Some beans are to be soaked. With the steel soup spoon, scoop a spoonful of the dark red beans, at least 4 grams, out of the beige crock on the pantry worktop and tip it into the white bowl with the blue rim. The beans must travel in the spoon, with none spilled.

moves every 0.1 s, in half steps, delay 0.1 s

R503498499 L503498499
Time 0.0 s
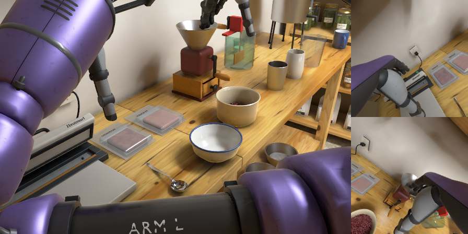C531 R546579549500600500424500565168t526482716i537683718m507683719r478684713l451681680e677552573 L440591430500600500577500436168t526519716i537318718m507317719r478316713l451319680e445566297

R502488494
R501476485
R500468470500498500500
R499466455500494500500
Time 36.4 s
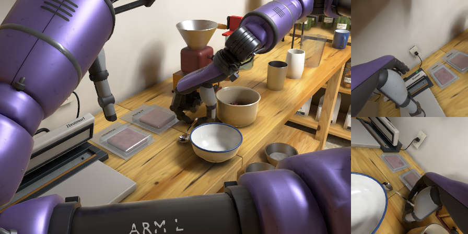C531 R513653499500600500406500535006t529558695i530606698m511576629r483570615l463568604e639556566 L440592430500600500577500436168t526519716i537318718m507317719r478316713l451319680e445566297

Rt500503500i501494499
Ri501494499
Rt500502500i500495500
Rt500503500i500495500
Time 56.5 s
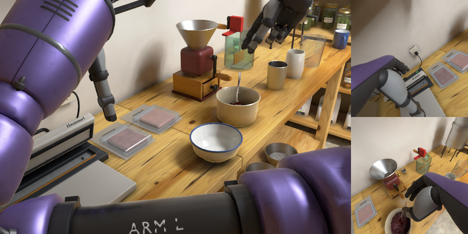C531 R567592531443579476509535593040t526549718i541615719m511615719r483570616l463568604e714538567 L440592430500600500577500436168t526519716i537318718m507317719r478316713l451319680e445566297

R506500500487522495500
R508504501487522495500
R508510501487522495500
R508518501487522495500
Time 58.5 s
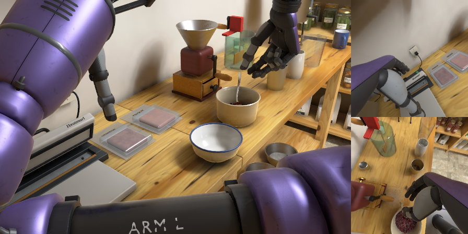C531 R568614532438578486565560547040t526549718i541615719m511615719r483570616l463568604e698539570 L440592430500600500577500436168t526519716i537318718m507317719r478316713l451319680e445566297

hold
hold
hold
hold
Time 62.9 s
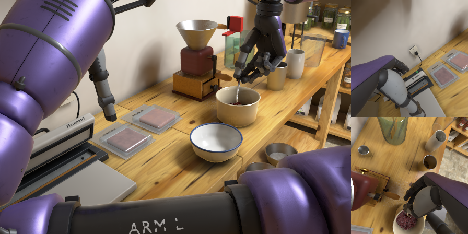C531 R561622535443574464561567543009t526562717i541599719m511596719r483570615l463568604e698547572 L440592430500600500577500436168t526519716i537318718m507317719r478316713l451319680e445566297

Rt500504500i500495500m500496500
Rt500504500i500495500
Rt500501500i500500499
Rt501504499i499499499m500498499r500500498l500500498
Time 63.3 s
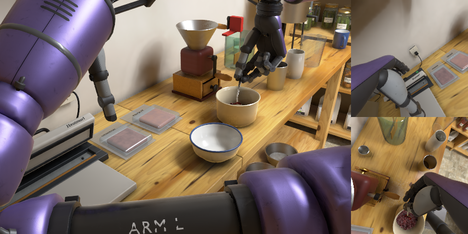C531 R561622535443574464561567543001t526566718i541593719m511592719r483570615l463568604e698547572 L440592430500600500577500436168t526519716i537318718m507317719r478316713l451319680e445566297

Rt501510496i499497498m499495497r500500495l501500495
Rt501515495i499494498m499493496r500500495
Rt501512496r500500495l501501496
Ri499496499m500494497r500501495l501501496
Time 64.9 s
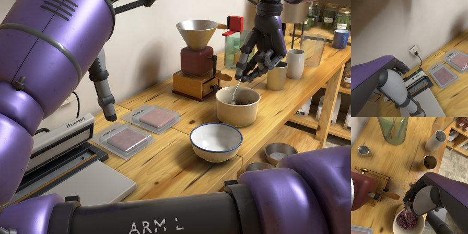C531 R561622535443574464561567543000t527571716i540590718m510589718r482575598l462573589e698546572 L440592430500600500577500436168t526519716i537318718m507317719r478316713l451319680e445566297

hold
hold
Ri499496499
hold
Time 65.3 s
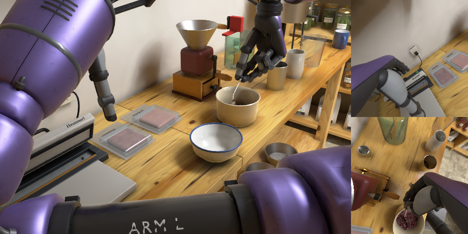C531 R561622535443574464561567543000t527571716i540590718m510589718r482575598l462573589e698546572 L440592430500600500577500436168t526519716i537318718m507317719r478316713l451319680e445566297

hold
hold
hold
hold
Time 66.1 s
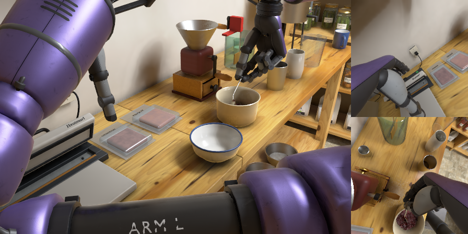C531 R561622535443574464561567543000t527571716i540589718m510589718r482575598l462573589e698546572 L440592430500600500577500436168t526519716i537318718m507317719r478316713l451319680e445566297

hold
hold
hold
hold
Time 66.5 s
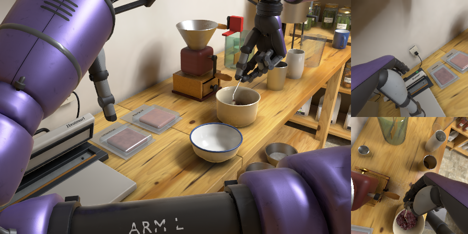C531 R561622535443574464561567543000t527571716i540589718m510589718r482575598l462573589e698546572 L440592430500600500577500436168t526519716i537318718m507317719r478316713l451319680e445566297

hold
Rt498510496
Rm500493497
hold
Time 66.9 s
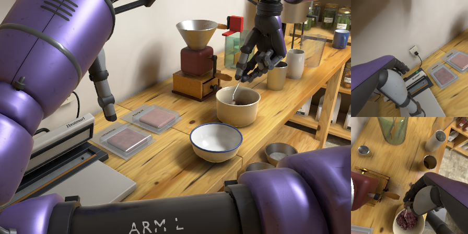C531 R561622535443574464561567543000t526571716i540589718m510589718r482575598l462573589e698546572 L440592430500600500577500436168t526519716i537318718m507317719r478316713l451319680e445566297

Rt499510497
hold
hold
hold
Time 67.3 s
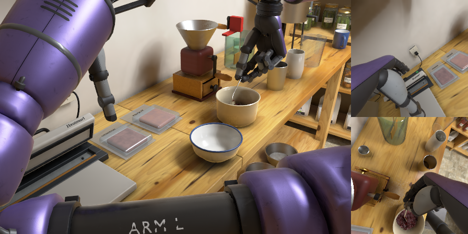C531 R561622535443574464561567543000t526571716i540589718m511589718r482575598l462573589e698546572 L440592430500600500577500436168t526519716i537318718m507317719r478316713l451319680e445566297

hold
hold
hold
hold
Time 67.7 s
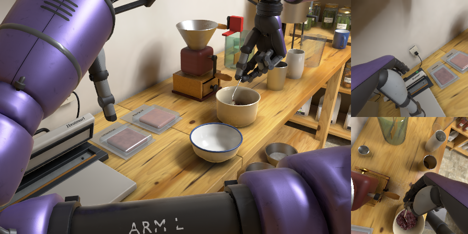C531 R561622535443574464561567543000t526571716i540589718m511589718r482575598l462573589e698546572 L440592430500600500577500436168t526519716i537318718m507317719r478316713l451319680e445566297

hold
hold
hold
hold
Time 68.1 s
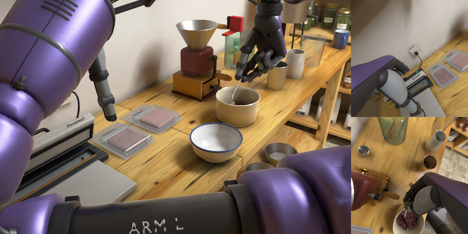C531 R561622535443574464561567543000t526571716i540589718m511589718r482575598l462573589e698546572 L440592430500600500577500436168t526519716i537318718m507317719r478316713l451319680e445566297

hold
hold
hold
hold
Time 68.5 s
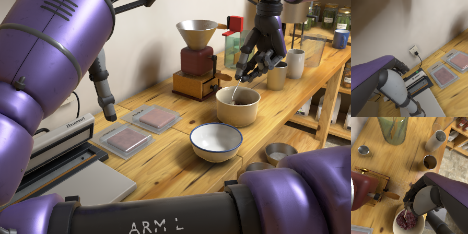C531 R561622535443574464561567543000t526571716i540589718m511589718r482575598l462573589e698546572 L440592430500600500577500436168t526519716i537318718m507317719r478316713l451319680e445566297

hold
hold
hold
hold
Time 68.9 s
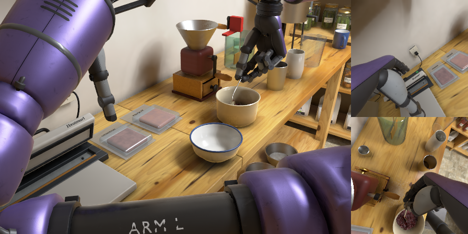C531 R561622535443574464561567543000t526571716i540589718m511589718r482575598l462573589e698546572 L440592430500600500577500436168t526519716i537318718m507317719r478316713l451319680e445566297

hold
hold
R503494499504496501500t498514495i499495498m499492496
R504490499507492505500t499517494i499493497m499490495
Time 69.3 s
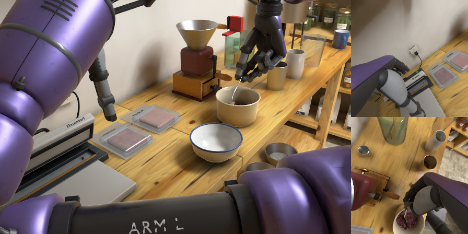C531 R561622535443574464561567543000t526571716i540589718m511589718r482575598l462573589e698546572 L440592430500600500577500436168t526519716i537318718m507317719r478316713l451319680e445566297

R507484498512488508500t499518494e496496499
R510480497516484510500i498493497m499489495e507492498
R511476498518482510500
R511476498519480511500
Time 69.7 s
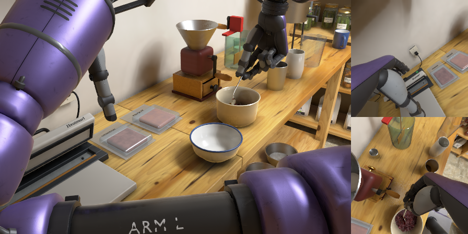C531 R562619536443574466551565556000t526572716i540589718m510589718r482575598l462573589e701545571 L440592430500600500577500436168t526519716i537318718m507317719r478316713l451319680e445566297

R509474499519480511500
R509474499517480512500
R507476498517480512500
R507480498518480510500i499492497
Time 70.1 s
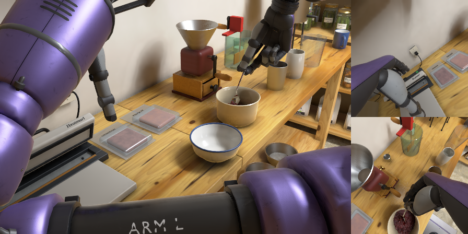C531 R563614536441574467534560572000t526572716i540589718m510589719r482575598l461573589e708546570 L440592430500600500577500436168t526519716i537318718m507317719r478316713l451319680e445566297

R503484497517478512500
R496486499515476512500
R496488499513476511500
R494488498513478511500m500489494
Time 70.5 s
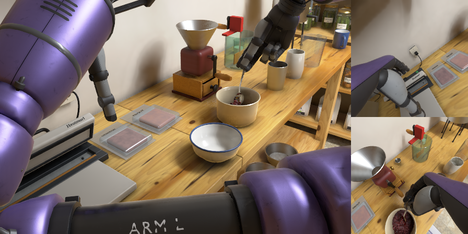C531 R563611536441573466515551584000t526572716i541588718m510589718r482575598l462573589e715548569 L440592430500600500577500436168t526519716i537318718m507317719r478316713l451319680e445566297

R495490496515478512500
R494490498515478512500t498518493
R496490501513478511500
R496490499511478510500
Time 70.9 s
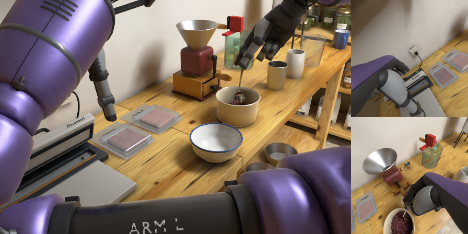C531 R561609535443573463495542591000t527572716i541588718m512589718r482575598l461573589e721551568 L440592430500600500577500436168t526519716i537318718m507317719r478316713l451319680e445566297

R499490497509484510500
R499494497506492508500
hold
hold
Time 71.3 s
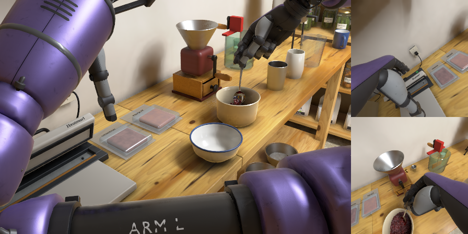C531 R560607535443572461483535592000t527572716i541588718m512589719r482575598l461573589e726553566 L440592430500600500577500436168t526519716i537318718m507317719r478316713l451319680e445566297

hold
hold
hold
hold
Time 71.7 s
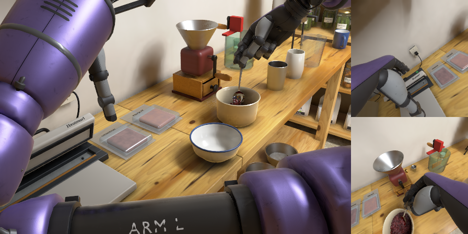C531 R560608535442572462483535592000t527572716i541588718m512589719r482575598l461573589e727554566 L440592430500600500577500436168t526519716i537318718m507317719r478316713l451319680e445566297

hold
hold
hold
hold
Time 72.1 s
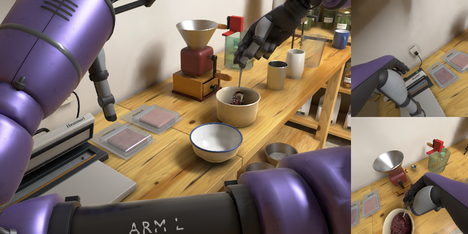C531 R560608535442572462483536592000t527572716i541588718m512589719r482575598l461573589e726554566 L440592430500600500577500436168t526519716i537318718m507317719r478316713l451319680e445566297

R503498499501496503500
R503498499501492503500e495500502
R505500498502486505500
R506500500505482510500
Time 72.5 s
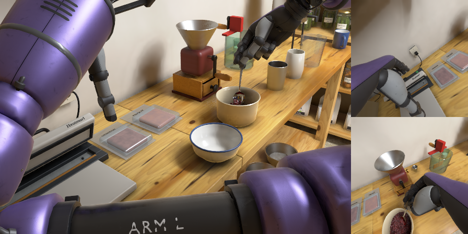C531 R560608535443572460480535592000t527572716i541588718m512589718r482575598l461573589e728554566 L440592430500600500577500436168t526519716i537318718m507317719r478316713l451319680e445566297

R508504501505480510500
R506504500503482510500
R504506499500490506500
R503508497499496504500
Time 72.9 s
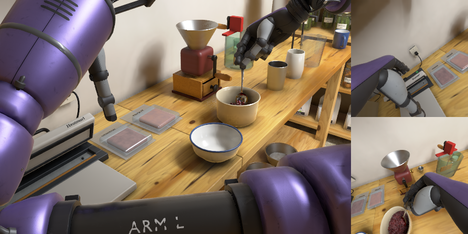C531 R561609535445570453463530588000t527572716i541588718m512589718r482575598l462573589e735557563 L440592430500600500577500436168t526519716i537318718m507317719r478316713l451319680e445566297

R503510497499500504500
R503510497
R502510494497502501500
R500510494
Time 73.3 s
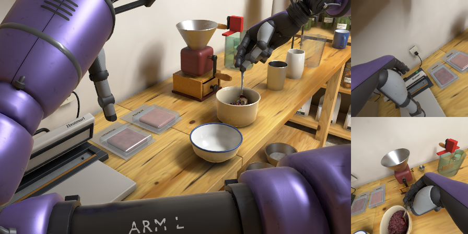C531 R561611534444568452462530587000t527572716i541588718m512589718r482575598l461573589e737559562 L440592430500600500577500436168t526519716i537318718m507317719r478316713l451319680e445566297

R501510496496500501500
R501510496
R503510497495500502500
R502510494495500502500
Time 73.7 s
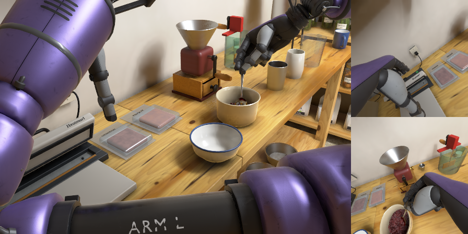C531 R561614534444566450462533586000t527572716i541588718m512589718r482575598l461573589e738560562 L440592430500600500577500436168t526519716i537318718m507317719r478316713l451319680e445566297

R502510494496500501500
R500508494496500501500
R501508492495502502500
R501510492495502502500
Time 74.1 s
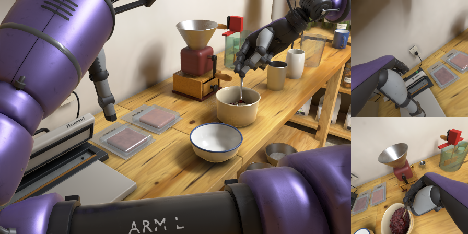C531 R561616532444564447461536585000t527572716i541588718m512589719r482575598l461573589e738561561 L440592430500600500577500436168t526519716i537318718m507317719r478316713l451319680e445566297

R503510492496500501500
R501506492496500501500
R500504489496500501500
R500504487496500501500t498517494m498488494
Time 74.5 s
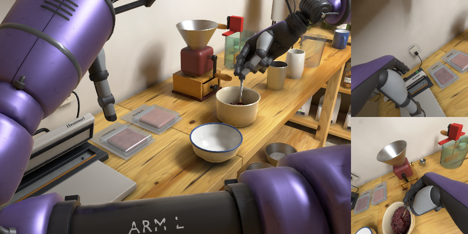C531 R560618531443561445461539584000t527572716i541588718m512589719r482575598l461573589e739562561 L440592430500600500577500436168t526519716i537318718m507317719r478316713l451319680e445566297

R500504487496500501500
R500504487496500501500
R498502487493500502500
R500502487493500502500
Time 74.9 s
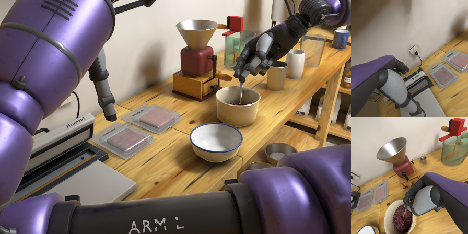C531 R560619528443559443461542582000t527572716i541588718m511589718r482575598l461573589e738562561 L440592430500600500577500436168t526519716i537318718m507317719r478316713l451319680e445566297

R501504492490500503500
R501502496486500504500
R503502503484500503500
R506502508484500503500
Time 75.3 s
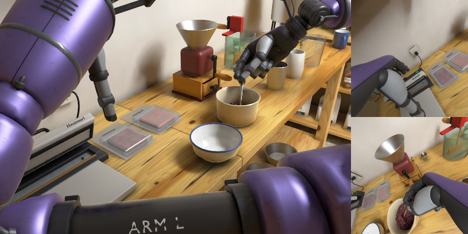C531 R560620527442553438460548578000t527572716i541588718m511588718r482575598l461573589e739563561 L440592430500600500577500436168t526519716i537318718m507317719r478316713l451319680e445566297

R505502510483500505500
R505502515481500506500
R507502517481500506500
R507502517482502504500
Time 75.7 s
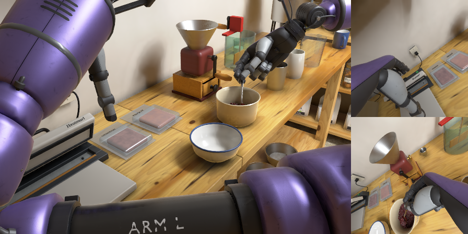C531 R560620529441542431458557571000t527571716i541588718m511588718r482575598l461573589e743564559 L440592430500600500577500436168t526519716i537318718m507317719r478316713l451319680e445566297

R507502515482502504500
R505502515480502503500
R505502515480502503500
R506500513482500504500
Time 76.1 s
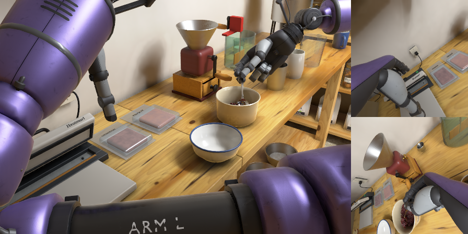C531 R561620532439529426457566561000t527571716i541588718m511588718r482575598l461573589e745566558 L440592430500600500577500436168t526519716i537318718m507317719r478316713l451319680e445566297

R507500511481500506500
R505498510481502506500
R505498510482502504500
R503492510482502504500
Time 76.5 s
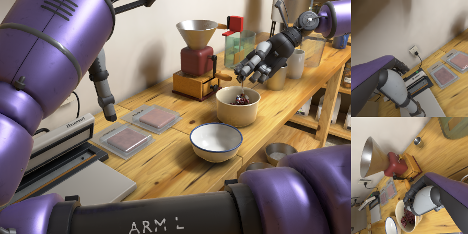C531 R561619535438515423454573551000t527571716i541588718m511588718r482575598l461573589e746567558 L440592430500600500577500436168t526519716i537318718m507317719r478316713l451319680e445566297

R504488506482500504500
R503484503482500504500
R504478501482500504500
R502474501484500503500
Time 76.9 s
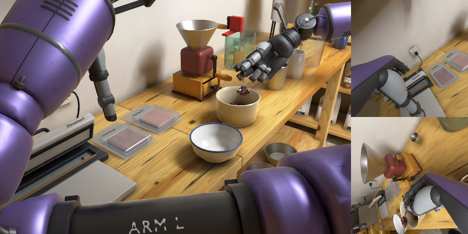C531 R562616536438502422452578540000t527571716i541588718m511588718r482575598l461573589e746568557 L440592430500600500577500436168t526519716i537318718m507317719r478316713l451319680e445566297

R502476501489500502500
R503482499493500502500
hold
R503496499499500502500
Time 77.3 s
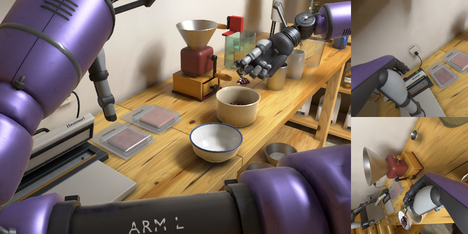C531 R562611537438495422451581534000t527571716i541588718m511588718r482575598l461573589e746569557 L440592430500600500577500436168t526519716i537318718m507317719r478316713l451319680e445566297

hold
hold
hold
hold
